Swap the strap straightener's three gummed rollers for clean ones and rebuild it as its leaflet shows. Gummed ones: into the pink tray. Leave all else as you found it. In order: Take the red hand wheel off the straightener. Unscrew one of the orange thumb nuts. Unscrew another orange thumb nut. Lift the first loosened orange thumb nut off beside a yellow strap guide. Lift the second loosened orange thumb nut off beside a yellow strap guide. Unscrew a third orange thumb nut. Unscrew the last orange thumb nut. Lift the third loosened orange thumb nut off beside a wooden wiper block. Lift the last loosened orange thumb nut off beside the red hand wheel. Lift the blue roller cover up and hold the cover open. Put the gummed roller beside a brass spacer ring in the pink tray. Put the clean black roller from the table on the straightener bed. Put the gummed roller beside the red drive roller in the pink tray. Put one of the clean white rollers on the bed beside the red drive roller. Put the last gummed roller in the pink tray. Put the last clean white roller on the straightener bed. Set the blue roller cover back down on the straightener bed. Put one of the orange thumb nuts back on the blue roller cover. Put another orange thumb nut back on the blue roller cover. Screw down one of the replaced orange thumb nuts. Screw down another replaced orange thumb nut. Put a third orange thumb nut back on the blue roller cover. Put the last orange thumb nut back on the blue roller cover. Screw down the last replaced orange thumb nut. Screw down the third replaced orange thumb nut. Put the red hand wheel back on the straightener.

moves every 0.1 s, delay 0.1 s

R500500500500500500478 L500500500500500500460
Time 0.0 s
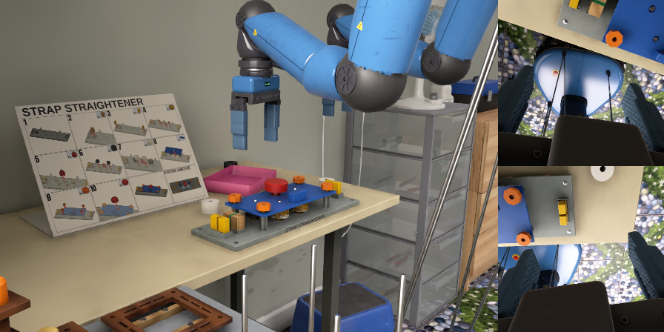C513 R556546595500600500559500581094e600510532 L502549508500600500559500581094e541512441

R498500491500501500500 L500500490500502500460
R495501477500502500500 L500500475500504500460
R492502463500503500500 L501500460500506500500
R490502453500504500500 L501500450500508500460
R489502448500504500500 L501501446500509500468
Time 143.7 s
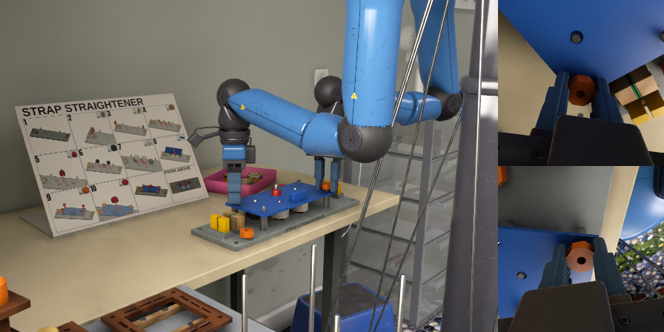C513 R546588561500600500583500444027e621537589 L491587537500600500491500400027e550540485

R500500502500537500500 L502500500500537500500
L502500500500515500500
R501500502501503500500
hold
hold
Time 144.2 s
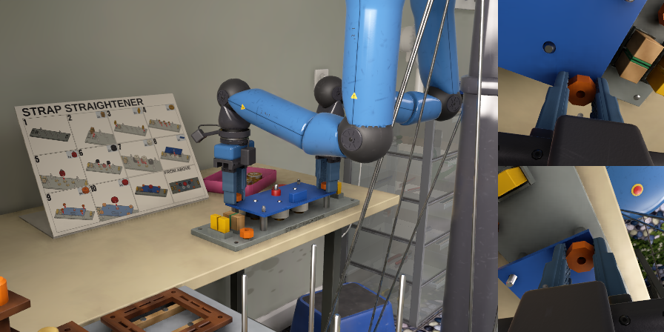C513 R546588561500600500551500414027e621537589 L491587537500600500448500414027e550540485

R501500500500500500500 L501499500500500500500
hold
hold
hold
R500500500500500500500 L500500500500500500500
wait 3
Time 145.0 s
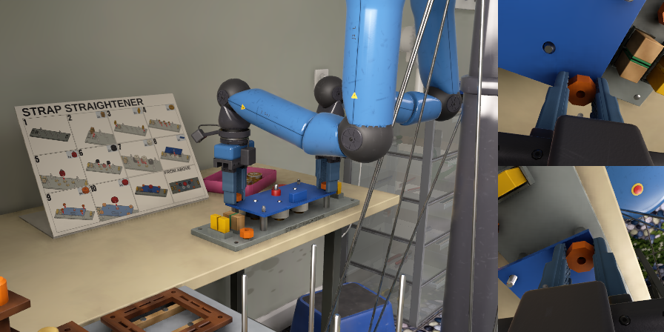C513 R546588561500600500550500414027e620537589 L491587537500600500448500415027e550540485

hold
R501500500500500500512 L501499500500500500512
hold
hold
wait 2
L500500500
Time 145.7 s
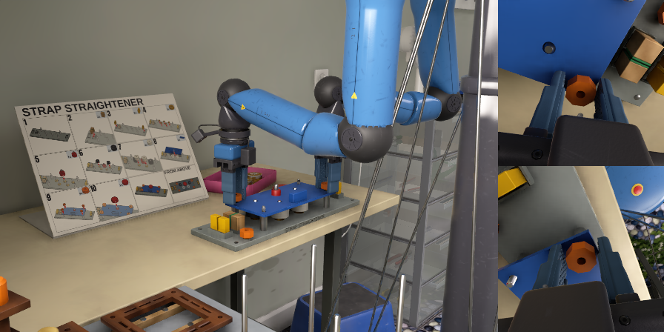C513 R546588561500600500550500414039e621537589 L491587537500600500448500415039e550540485

R499499500500489500500 L500500500500489500500
R499499501500469500500 L500500500500468500500
R500500501500454500500 L501501499500453500500
R501500501500447500500 L501501499500447500500
R500500500500444500500 L500500500500445500500
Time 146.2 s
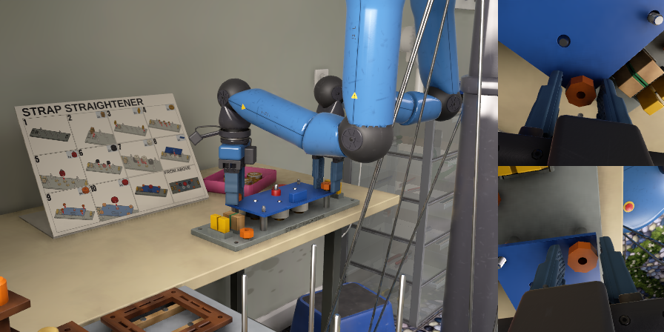C513 R546588562500600500581500441039e621537589 L491588537500600500487500401039e550540485

R500500500500444500500 L500499501500444500500
R500500500500444500500 L500499500500443500500
R500500500500444500500 L500500500500444500500
R500499500500443500500 L500500500500444500500
R500499500500443500500 L500500500500444500500
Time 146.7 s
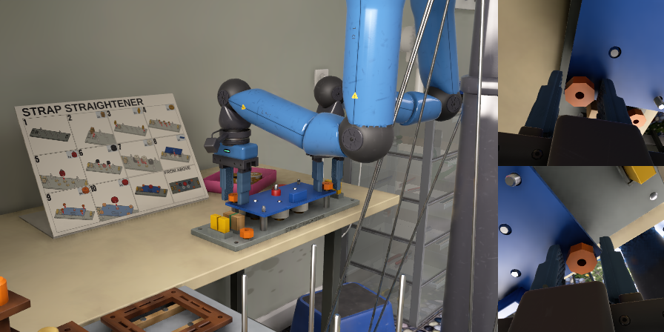C513 R546588562500600500591500542039e620537589 L491588537500600500580500440039e550540485

R500500500500444500500 L500500500500444500500
R500500500500444500500 L500500500500444500500
R500500500500444500500 L500499500500444500500
R500500500500444500500 L500499500500444500500
R500500500500444500500 L500500500500444500500
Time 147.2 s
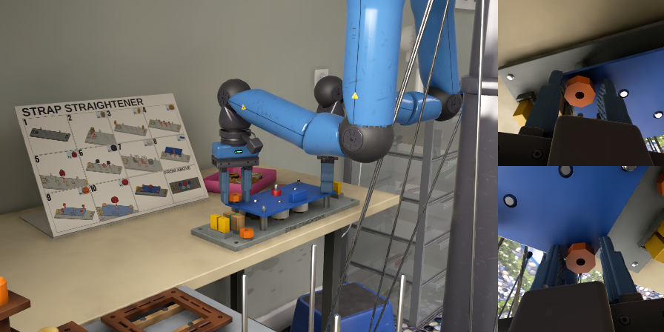C513 R546587562500600500506500600039e620537589 L491588537500600500591500542039e550540485

R500500500500444500500 L500500500500444500500
R500500500500444500500 L500500500500444500500
R500500500500444500500 L500500500500443500500
R500499500500444500500 L500500500500444500500
R500499500500444500500 L500500500500444500500
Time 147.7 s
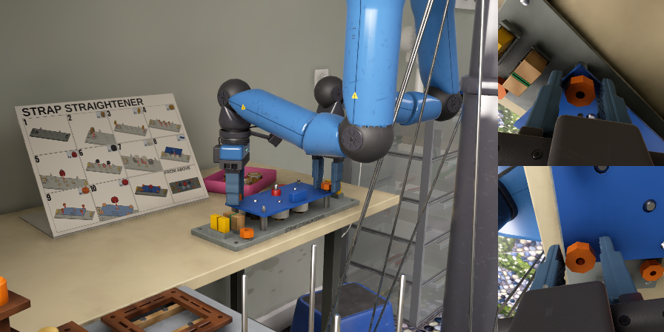C513 R546588562500600500416500554039e621537589 L491588537500600500507500600039e550540485

R500500500500444500500 L500499500500444500500
R500500500500444500500 L500499500500444500500
R500500500500451500500 L500500500500451500500
R500500500500472500500 L501500500500472500500
R500500500500491500500
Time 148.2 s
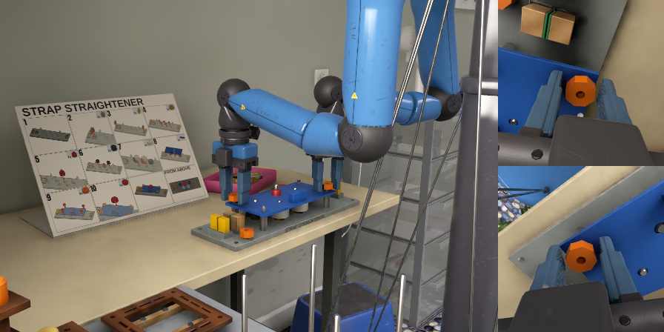C513 R546588562500600500410500456039e620537589 L491588537500600500418500558039e550540485

hold
hold
R501499500500500500461 L500500500500500500461
hold
R500500500
hold
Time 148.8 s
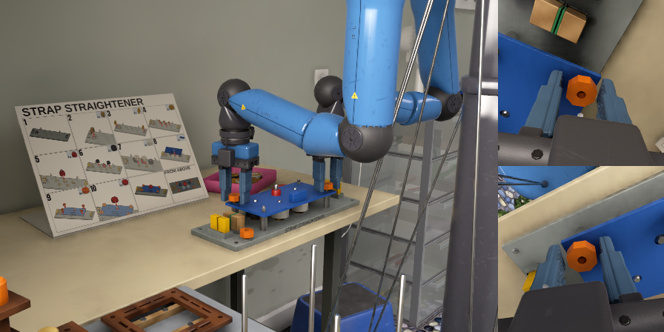C513 R546587562500600500414500448039e620537589 L491588537500600500414500551039e550540485

hold
hold
R500500500500507500500 L500500499500507500500
R500500500500529500500 L500500499500528500500
R500500500500548500500 L500500499500547500500
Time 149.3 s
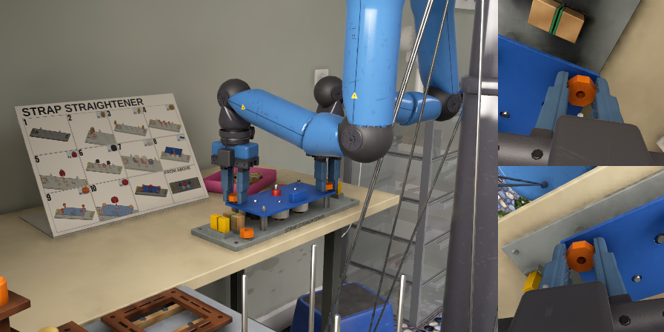C513 R546588562500600500412500452027e620537589 L491588537500600500416500555027e550540485

R500500500500555500500 L500500499500555500500
R500500500500556500500 L500500500500557500500
R500500500500556500500 L500500500500556500500
R500500500500556500500 L500500500500556500500
R499500500500556500500 L500500500500556500500
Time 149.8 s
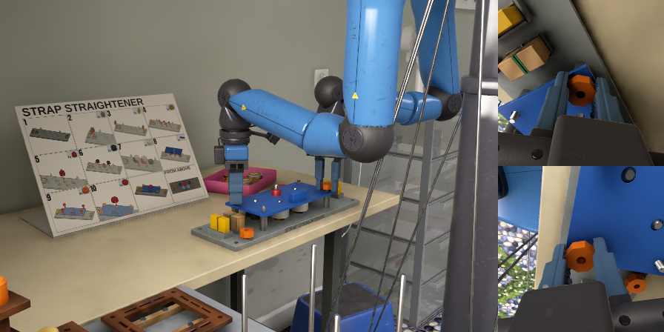C513 R546588562500600500412500548027e621537589 L491588537500600500500500600027e550540485

R499500500500556500500 L500500500500556500500
R499500500500557500500 L500500500500557500500
R499500500500557500500 L500500500500557500500
R499500500500556500500 L500500500500556500500
R499500501500556500500 L500500501500556500500
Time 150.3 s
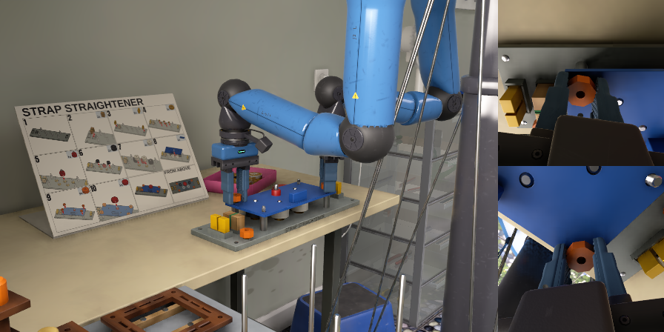C513 R546588562500600500500500600027e621537589 L491588537500600500588500547027e550540485

R499500501500556500500 L501500501500556500500
R499500501500556500500 L501500501500556500500
R499500501500557500500 L501500501500557500500
R499500501500557500500 L501500501500557500500
R499500502500556500500 L501500500500556500500
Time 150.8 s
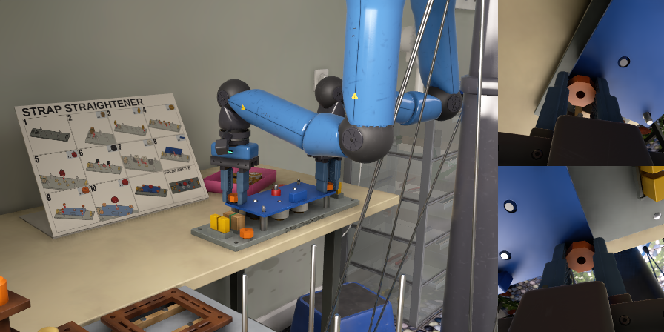C513 R546588561500600500588500548027e621537589 L491588537500600500584500446027e550540485

R499500502500556500500 L501500500500556500500
R500500502500557500500 L501500500500556500500
R500500502500557500500 L501500500500556500500
R500500502500556500500 L502500500500557500500
R500500502500549500500 L502500500500550500500
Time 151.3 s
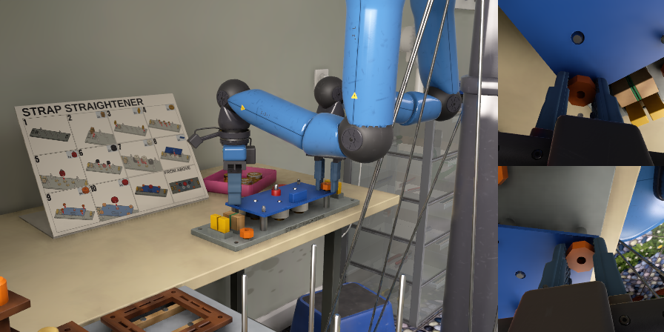C513 R546588561500600500584500446027e620537589 L491588537500600500493500400027e550540485

R501500502500528500500 L502500500500528500500
R501500502500509500500
L501500500500501500500
hold
hold
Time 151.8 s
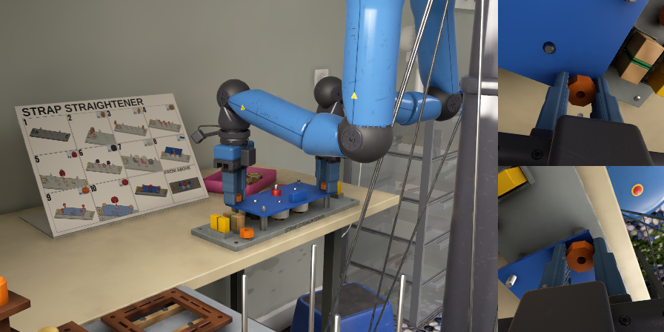C513 R546588561500600500551500414027e620537589 L491588537500600500448500414027e550540485

R500500500500500500500
hold
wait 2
R501500500500500500512 L502500500500499500512
hold
hold
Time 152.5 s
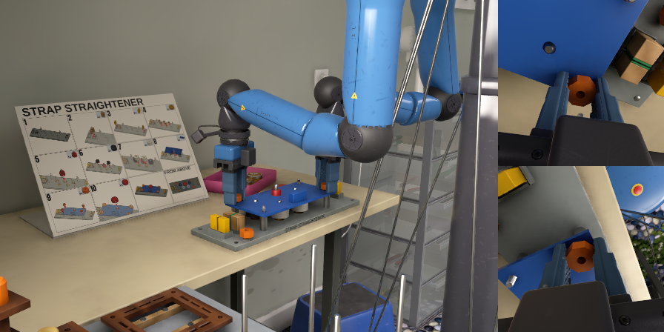C513 R546588561500600500551500414027e620537589 L491588537500600500449500414027e550540485

hold
hold
L500499500
R499500500500495500500 L499499500500496500500
R499500501500475500500 L499500500500476500500
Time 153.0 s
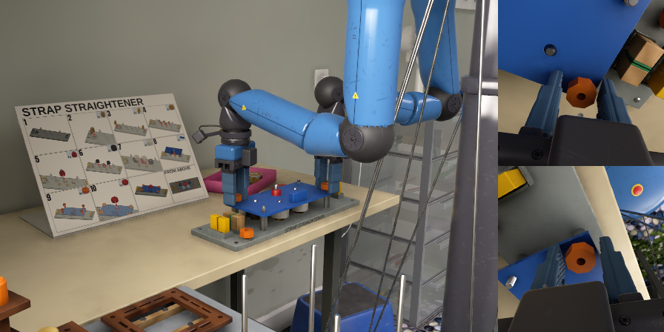C513 R546588561500600500551500414039e621537589 L491588537500600500450500414039e551540485

R500499501500455500500 L500500500500455500500
R501499501500446500500 L500500500500446500500
R501500500500444500500 L500500500500444500500
R500500500500444500500 L500500500500444500500
R500500500500444500500 L500499500500444500500
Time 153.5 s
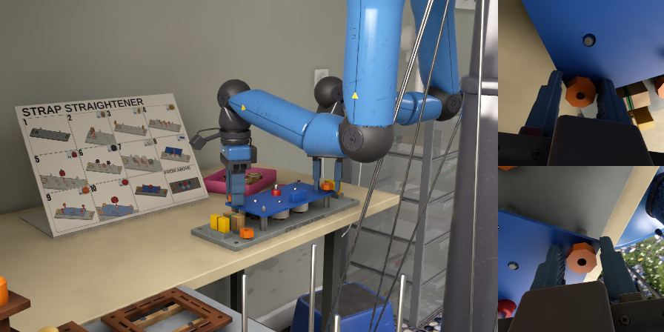C513 R546588562500600500599500486039e621537589 L491588537500600500534500406039e550540485

R500500500500444500500 L500499500500444500500
R500500500500443500500 L500500500500444500500
R500499500500443500500 L500500500500444500500
R500499500500444500500 L501500500500443500500
R500500500500444500500 L500500500500443500500
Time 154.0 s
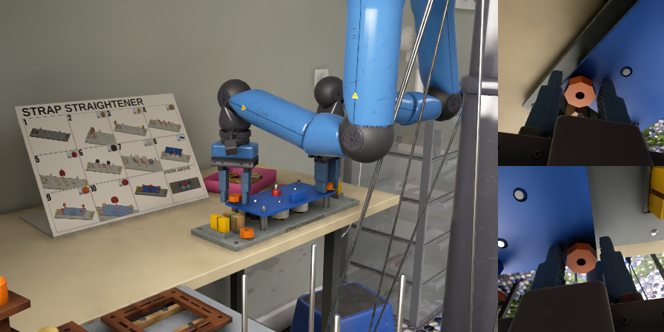C513 R546588562500600500560500580039e620537589 L491588537500600500599500485039e551540485

R500500500500444500500 L500500500500444500500
R500500500500444500500 L500500500500444500500
R500500500500444500500 L500499500500444500500
R500500500500444500500 L500499500500444500500
R500500500500444500500 L500500500500444500500
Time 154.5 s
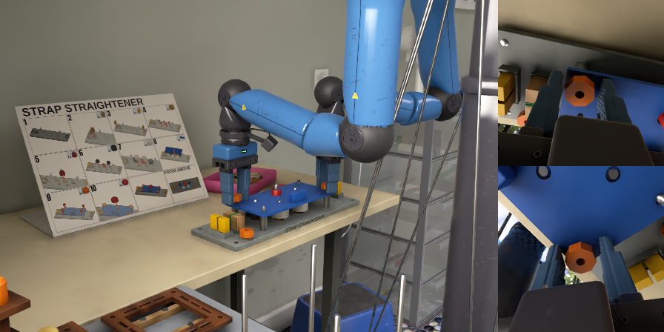C513 R546588562500600500459500591039e621537589 L491588537500600500560500580039e551540485

R500500500500444500500 L500500500501444500500
R500499500500444500500 L500500500501444500500
R500499500500444500500 L500500500500444500500
R500500500500444500500 L500500500500444500500
R500500500500444500500 L500499500500444500500
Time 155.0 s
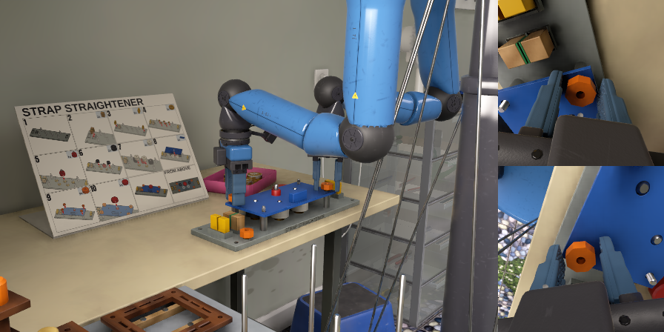C513 R546588562500600500400500507039e621537589 L491588537500600500459500591039e551540485

R500500500500448500500 L500500500500448500500
R500500500500467500500 L500500500500468500500
L500500500500489500500
L500499500501498500500
hold
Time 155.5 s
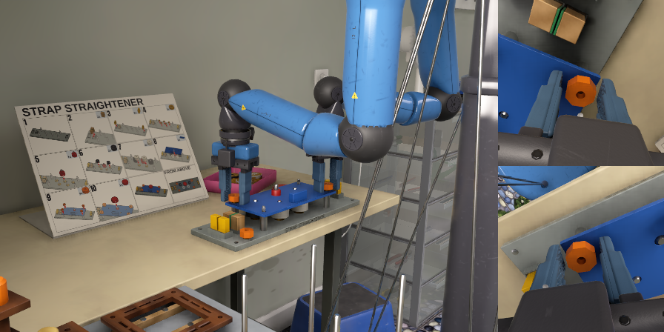C513 R546588562500600500414500448039e620537589 L491588537500600500414500551039e550540485

hold
R501499500500500500461 L500500500500500500461
hold
R500500500
hold
hold
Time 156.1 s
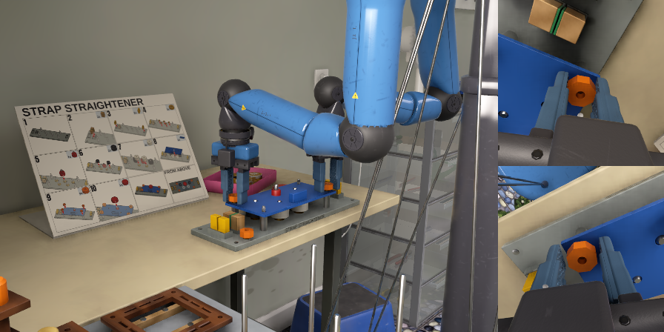C513 R546588562500600500414500449030e621537589 L491588537500600500414500551027e551540485

hold
R500500500500504500500 L501500500500504500500
R500500500500522500500 L501500500500523500500
R500500500500542500500 L501500500500542500500
R500500500500551500500 L501500500500551500500
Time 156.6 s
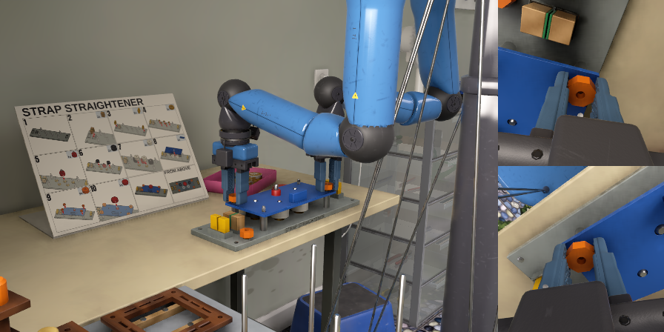C513 R546588562500600500405500470027e621537589 L491588537500600500428500570027e551540485

R500500500500552500500 L500500500500553500500
R500500500500553500500 L500500500500553500500
R500500500500553500500 L500500500500553500500
R500500500500553500500 L500500500500553500500
R499500500500552500500 L500500500500552501500
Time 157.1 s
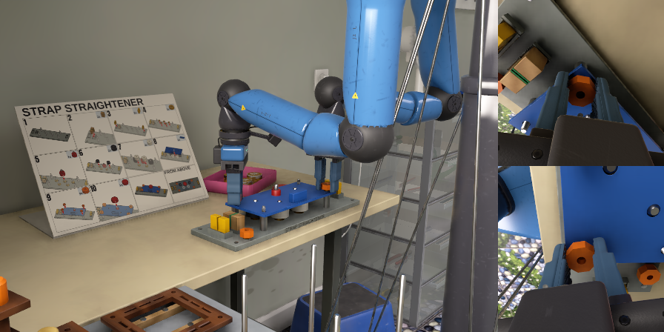C513 R546588562500600500423500564027e621537589 L491588537500600500520500598027e550540485

R499500500500552500500 L500500500500552501500
R499500500500553500500 L501500500500553500500
R499500500500553500500 L501500500500553500500
R499500501500553500500 L501500500500553500500
R499500501500553500500 L501500500500553500500
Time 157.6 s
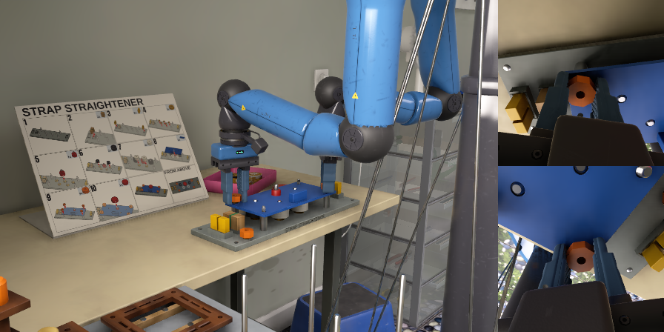C513 R546588562500600500513500599027e621537589 L491588537500600500593500536027e550540485

R499500501500553500500 L501500500500553500500
R499500501500553500500 L501500500500553500500
R499500501500553500500 L501500500500552500500
R499500501500553500500 L501500500500552500500
R499500502500553500500 L501500500500553500500
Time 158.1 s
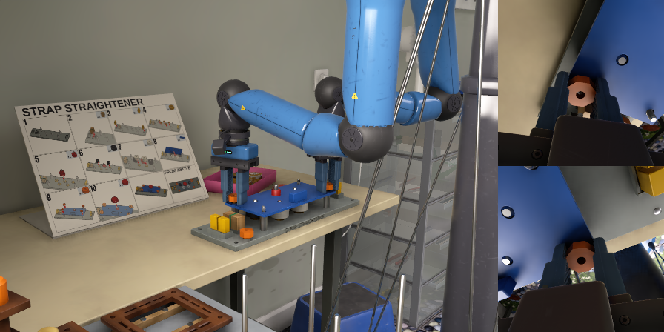C513 R546588561500600500591500542027e621537589 L491588537500600500581500441027e550540485

R500500502500553500500 L501500500500553500500
R500500502500549500500 L501500500500549500500
R500500502500531500500 L501500500500531500500
L501500500500512500500
hold
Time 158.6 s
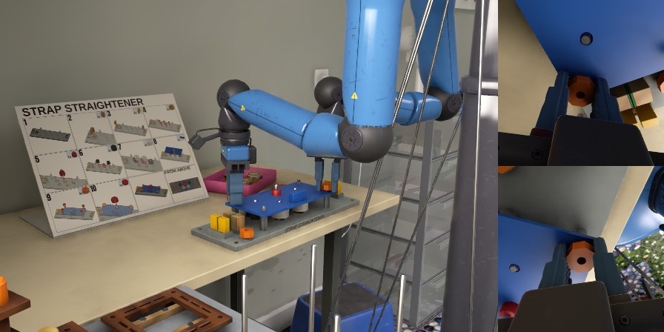C513 R546588561500600500595500469027e621537589 L491588537500600500518500402027e550540485

hold
R500500500500500500500
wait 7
R500500500500500500515 L501500500500501500515
hold
hold
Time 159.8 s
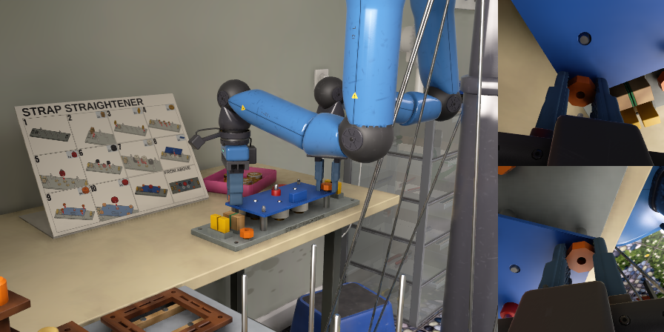C513 R546588561500600500595500468027e620537589 L491588537500600500516500401027e550540485

hold
hold
hold
hold
R500494500500501500500 L500494500
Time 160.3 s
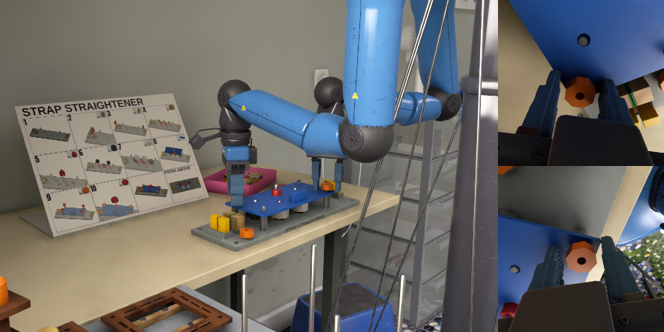C513 R546588561500600500595500468042e620537589 L491588537500600500516500401042e551540485

R500486501 L500486500
R498480509500490500500 L501481496500486500500
R495478521500472500500 L502481491500466500500
R493483532500462500500 L504485484500455500500
R491492540501462500500 L506490478500452500500
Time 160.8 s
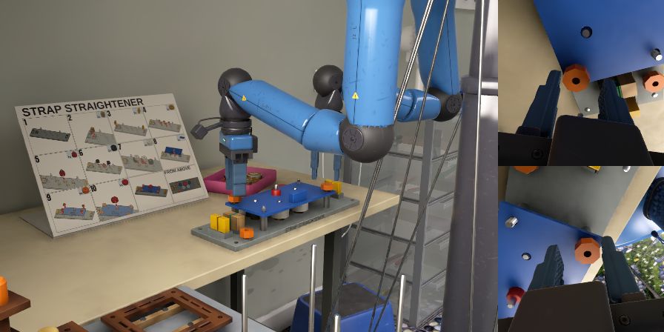C513 R545580566500600499599500487042e620538587 L492581535500600500539500408042e551540485

R490501542501462500500 L507495474500452500500
R490508541501460500500 L507498472500453500500
R492514534501462500500 L507501471500453500500
R495520520501469500500 L507503471500452499500
R497518509501479500500 L507505474500451499500
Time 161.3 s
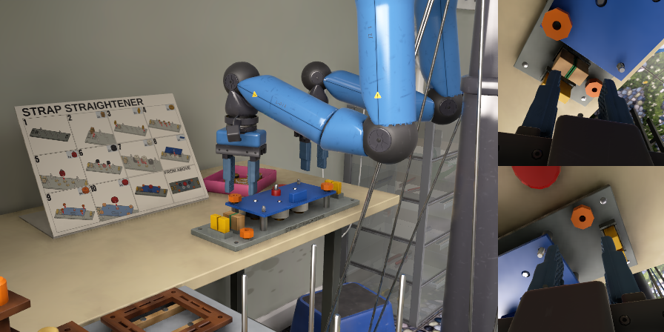C513 R540581587500600499583500556042e618538580 L495578521499600501597501474042e560539479

R499509503501490500500 L506509478499450500500
R500502501 L504514483499452500500
L502518489500457500500
L501515494500468500500
L501508498499484500500
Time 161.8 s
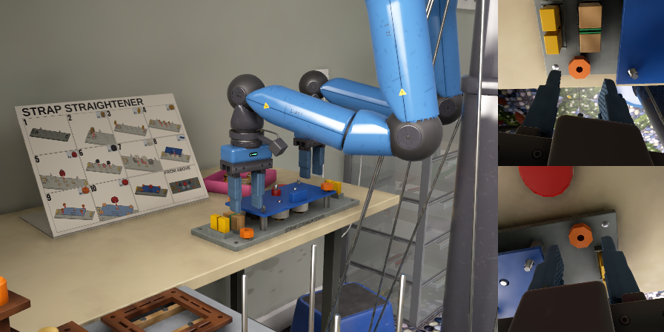C513 R540586589500600500570500571042e618538579 L497584510500600501580500560042e569537477

hold
L500499500500500500500
L500499500
R500503500 L500503500
R500511500 L500511501500499500500
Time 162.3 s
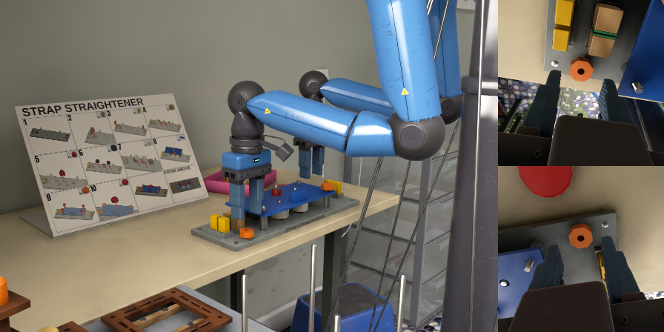C513 R540586589500600500570500571042e618538579 L498586510500600500570500571042e570537477

R500518499 L500518501500498500500
R500522499 L500521500
R501521500 L500520500
R501516500 L500516500
R500509500 L500510500
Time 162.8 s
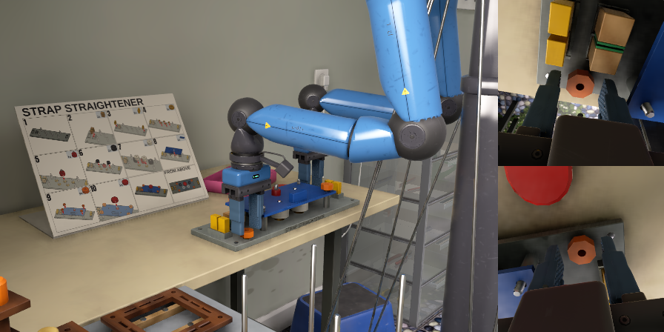C513 R540596589500600500570499571042e619538579 L498596510500600500569500572042e570537477

R500504500 L500504500
hold
hold
R500501500499500500460 L500501500500500500460
R500501500499500500460 L500501500500500500460
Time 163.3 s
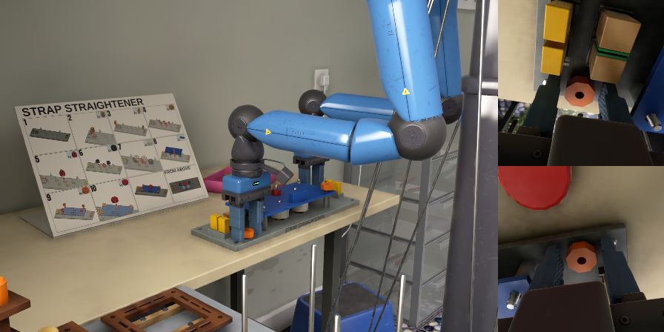C513 R540598589500600500570499571042e619538579 L498598510500600500569500572042e570537477

R500501500500500501460 L500501500501500500460
hold
L500500500500500500471
R500500500499500500473 L500499500
hold
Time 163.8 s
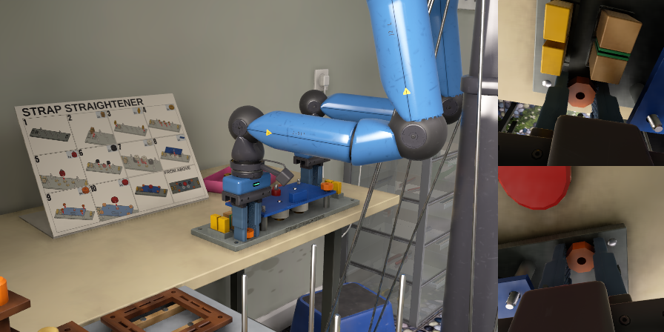C513 R540598589500600500570500571027e619538579 L498598510500600500569500572027e570537477

hold
R499497500 L500497500
R499490500 L500490500
R500481500 L500481500
R501473500 L500473500
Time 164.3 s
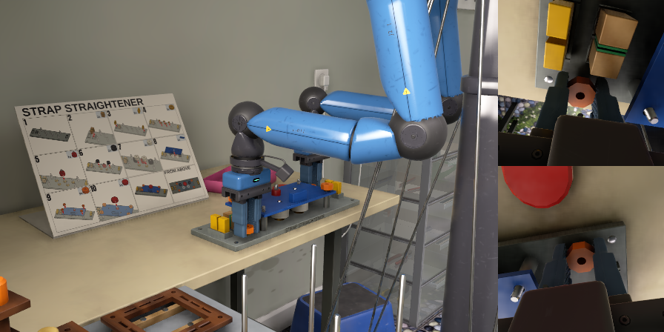C513 R540595589500600500570501571027e619538579 L498595510500600500569500572027e571537477

R500473500500489500500 L500473500500491499500
R499479500500467500500 L501478500500471499500
R499485499500451499500 L501484501500456500500
R499488498501446500500 L501487503500451500500
R498489497500445500500 L502488504500451499500
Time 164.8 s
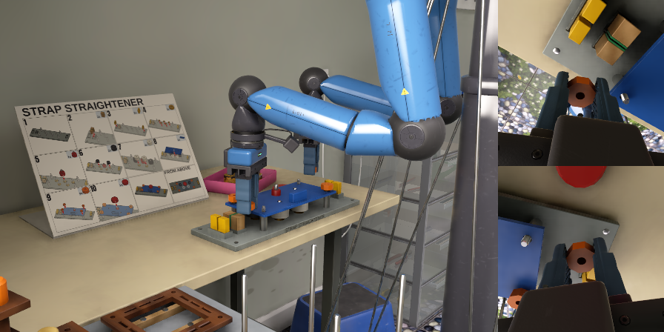C513 R539583589500600500524500597027e618538579 L498583510500600500528500596027e570537477

R497491496500445500500 L504490505500451499500
R496492495500445500500 L505492507500450500500
R495493494500445500500 L506493508500450500500
R495494493500446500500 L508495509500451500500
R494496491500445500500 L509498511500451500500
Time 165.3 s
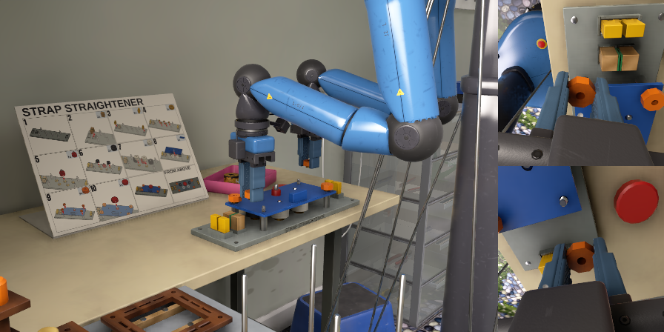C513 R537579586500600500428500569027e615539580 L501578514500600500439500579027e568537476

R493498490500445500500 L509500512501450500500
R492499489500446501500 L508501511501450500500
R492501489500445501500 L507503510500451500500
R493502490500445500500 L507505509500451500500
R494503492500445500500 L505507507501451500500
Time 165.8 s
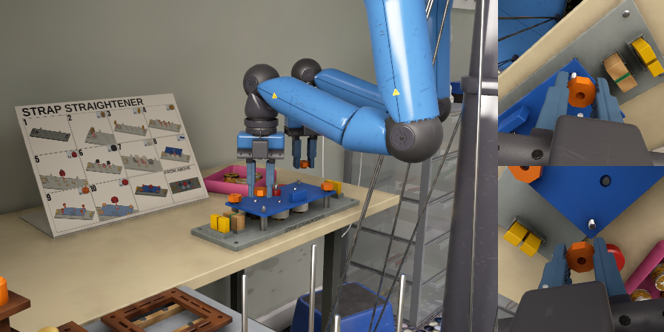C513 R533579580500600500404500472027e611539582 L505579520500600500400500497027e567537472

R495505493500445500500 L503510505501451500500
R496507494500446500500 L502510503500461500500
R496509496499446501500 L501505501500481500500
R498508498499456501500
R500504499500477500500
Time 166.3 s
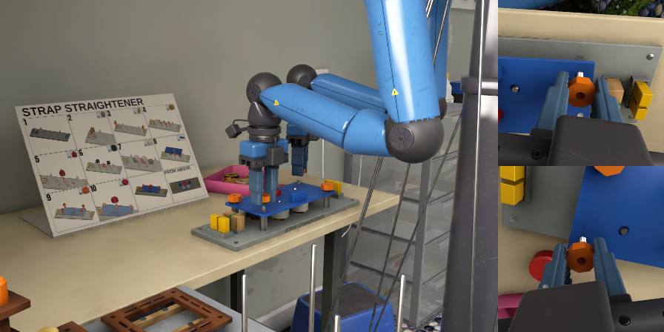C513 R531582577500600499474499404027e609540582 L506583522500600500421500438027e567537471

L501499500500500500500
R500500500
L500500500
R500501500500500500500 L500502500
R499504500 L500505500
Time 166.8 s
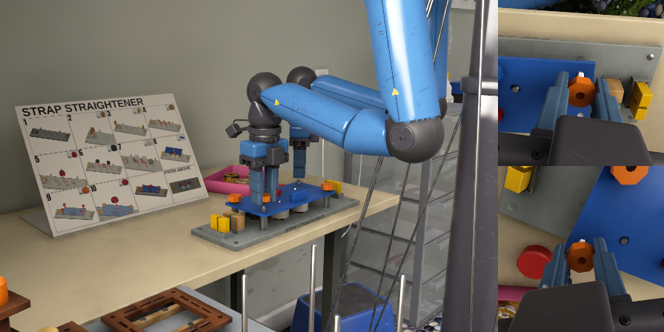C513 R531583577500600500485500401027e609540582 L507583522500600500421500438027e567537471

R499507500 L500506500
R499507500 L499506500
R500506500 L500506500
R500506500 L500507500
R500504500500510500500 L500508500500510500500
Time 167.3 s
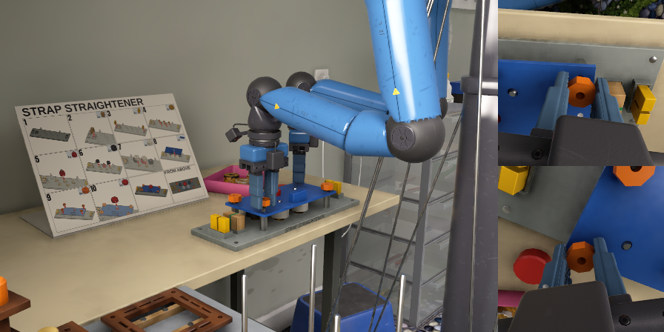C513 R530587577500600500486500401027e609540582 L507586522500600500421500438027e567537471

R500502501500532500500 L499503500500532500500
R500502501500549500500 L499501500500549500500
R500502501500555500500 L499501501500555500500
R501502501500556500500 L500501501500556500500
R501502501500556500500 L500501501500556500500
